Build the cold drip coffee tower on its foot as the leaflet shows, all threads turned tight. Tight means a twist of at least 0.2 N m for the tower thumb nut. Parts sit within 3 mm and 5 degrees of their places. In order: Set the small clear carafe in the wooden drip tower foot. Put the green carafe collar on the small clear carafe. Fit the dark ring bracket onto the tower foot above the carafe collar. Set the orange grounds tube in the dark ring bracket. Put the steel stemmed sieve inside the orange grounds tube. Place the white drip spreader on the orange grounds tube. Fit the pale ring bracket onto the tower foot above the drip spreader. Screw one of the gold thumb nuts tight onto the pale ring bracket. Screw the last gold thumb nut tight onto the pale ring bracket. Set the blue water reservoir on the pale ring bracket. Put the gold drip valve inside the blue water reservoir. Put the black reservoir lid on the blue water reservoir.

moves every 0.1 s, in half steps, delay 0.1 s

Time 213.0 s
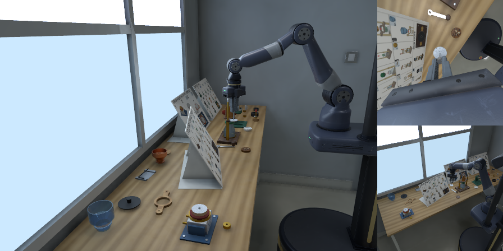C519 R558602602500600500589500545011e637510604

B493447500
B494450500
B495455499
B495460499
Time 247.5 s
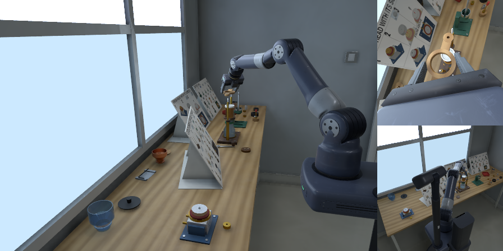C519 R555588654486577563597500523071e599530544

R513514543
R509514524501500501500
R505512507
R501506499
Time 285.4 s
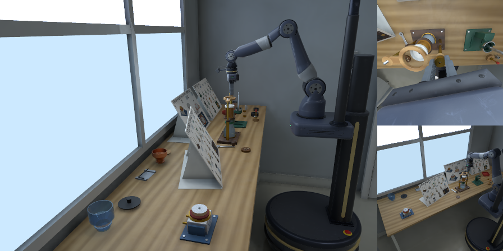C519 R564597676500600499504501600025e639504658

hold
hold
hold
R503498500500486500500
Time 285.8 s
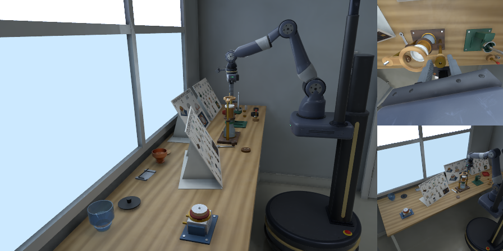C519 R564597676500600499504501600038e639504658

R503498500500462500500
R501498501500434500500
R501498501499408501500
R501498501499394501500
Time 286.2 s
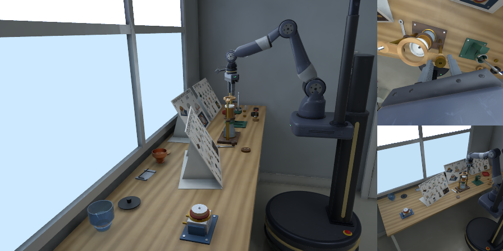C519 R564597676500600499459501591038e639504658

R504498501500390500500
R503500500500390500500
R501500501500388500500
R501500501500390500500
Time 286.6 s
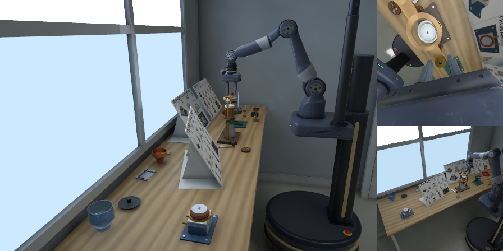C519 R564597676500600499408500540038e639504658

R501498501500390500500
R503498500500390500500
R503498500499392501500
R503500500499388501500
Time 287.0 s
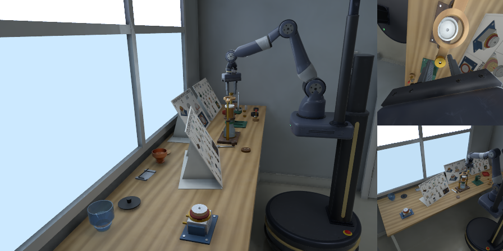C519 R564597676499600499413499451038e640504658

R501500501500388500500
R500498500500388500500
R500498500500390500500
R501500501500392500500
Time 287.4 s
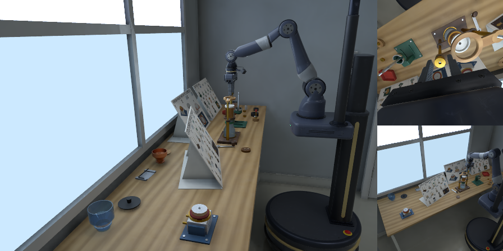C519 R564597676500600499469499405038e639504658

R503500500500390500500
R503498500500390500500
R501498501500390500500
R501498501499388501500
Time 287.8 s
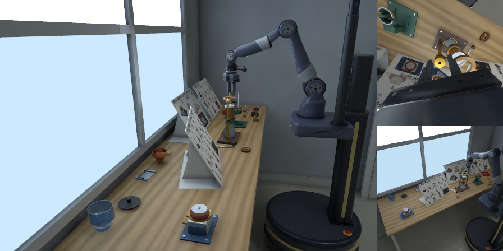C519 R564597676500600499558499418038e639504658

R501500501499388501500
R503498500501388501500
R503498500501392501500
R503498500500388500500
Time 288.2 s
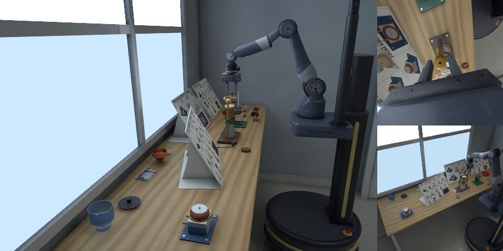C519 R564597676499600499599500488038e639504658

R501500501500390500500
R501500501500388500500
R501500501500388500500
R501498501499402501500
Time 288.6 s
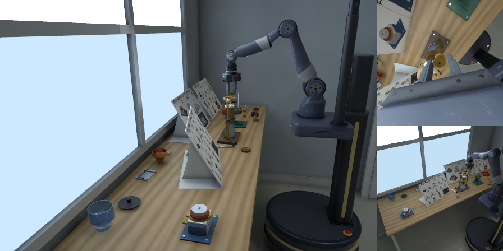C519 R564597676500600500575500566038e639504658

R503498500499422501500
R503498500500448500500
R500500500500476500500
R500500500
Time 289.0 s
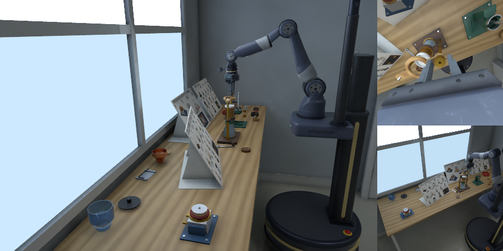C519 R564597676500600499543501590038e639504658

hold
R503498500500500500462
hold
hold
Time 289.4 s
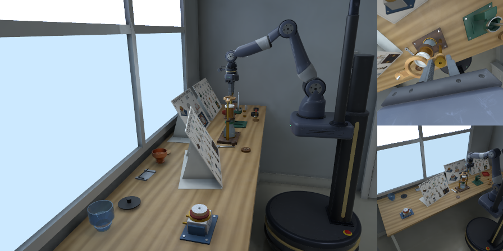C519 R564597676500600499542501591028e639504658

hold
hold
hold
R501498501500514500500
R501498501500540500500
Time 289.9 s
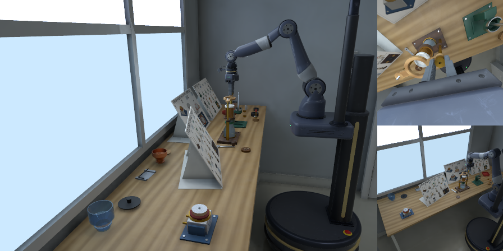C519 R564597676500600499543501590024e639504658

R501498501500568500500
R501498501500592500500
R501498501500604500500
R501498501500608500500
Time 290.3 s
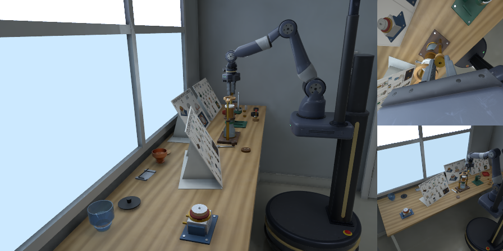C519 R564597676500600499585501553024e639504659

R501498501500612500500
R501498501500612500500
R501498501500610500500
R503498500501612499500
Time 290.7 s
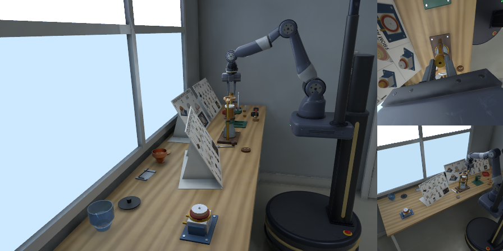C519 R564597676499600499593500463024e639504658

R503498500501610499500
R503498500500608500500
R503500500500612500500
R503500500499612499500
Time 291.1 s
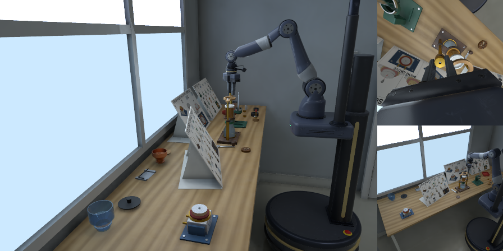C519 R564597676499600500545500411024e639504658

R503500500500610500500
R503500500500610500500
R503500500500610500500
R503500500500610500500
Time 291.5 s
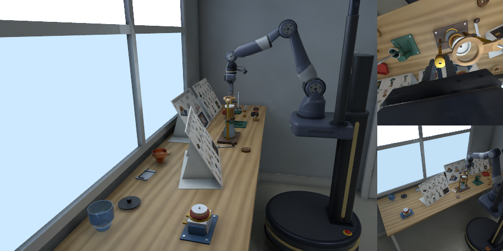C519 R564597676500600500464499407024e639504658

R503500500500612500500
R503500500500610500500
R503500500500612500500
R503500500500610500500
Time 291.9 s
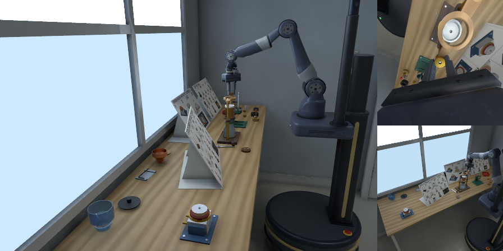C519 R564597676500600500403499475024e639504658

R503500500500610500500
R503500500500612500500
R503500500500610500500
R503500500500612500500
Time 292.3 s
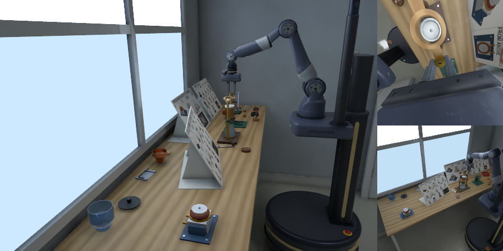C519 R564597676500600499416500554024e639504658

R503500500500610500500
R503500500500610500500
R503500500500600500500
R503500500500580500500
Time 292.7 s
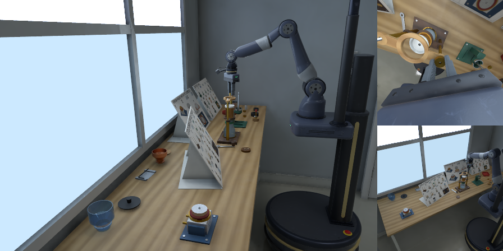C519 R564597676500600499480500598024e639504658

R503500500500552500500
R503500500500524500500
hold
hold
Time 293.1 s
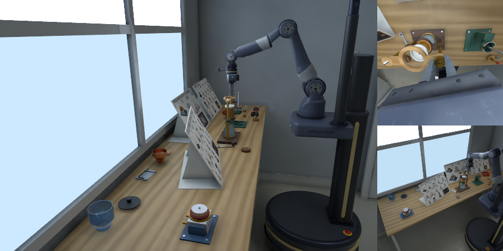C519 R564597676499600499504501600024e639504658

R501500501500498500513
hold
R501500501500500500500
hold
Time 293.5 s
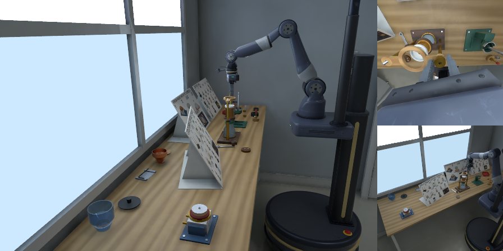C519 R564598676500600499504501600037e639504658

R501498499500496500500
R501498499500476500500
R501498501500452500500
R501498501500428500500
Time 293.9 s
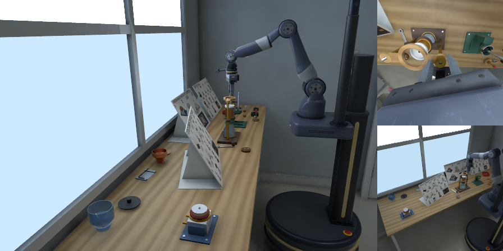C519 R564598676500600499491501600037e639504658

R501498501499410501500
R503498500499400501500
R503500500500398500500
R501500501500398500500
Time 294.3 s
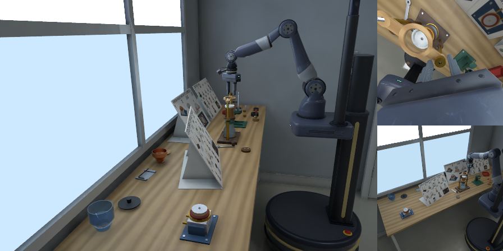C519 R564597676499600499430500571037e639504658

R501498501500400500500
R501498501500396500500
R503498500500396500500
R503500500499400501500
